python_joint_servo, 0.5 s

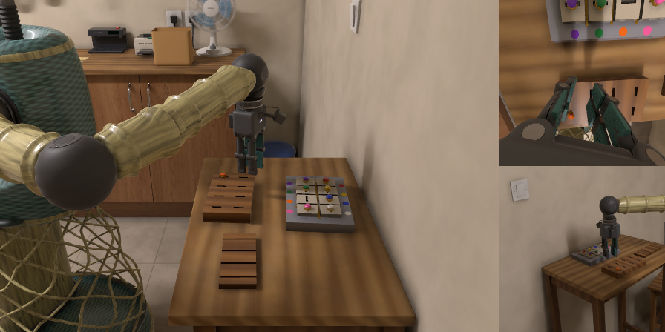R joints 97 24 94 105 97 95 -95, 662 67 83, 1 0 -100, -6 -100 0, 30. Torso joints 500. Camera 1008 -863 571, -31 84 -45, 94 35 0
arm.servo_j([1.687, 0.420, 1.645, 1.841, 1.692, 1.658, -1.656])
arm.gripper.move(0.030)
torso.move(0.500)

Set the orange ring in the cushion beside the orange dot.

arm.servo_j([1.663, 0.418, 1.664, 1.979, 1.697, 1.658, -1.871])
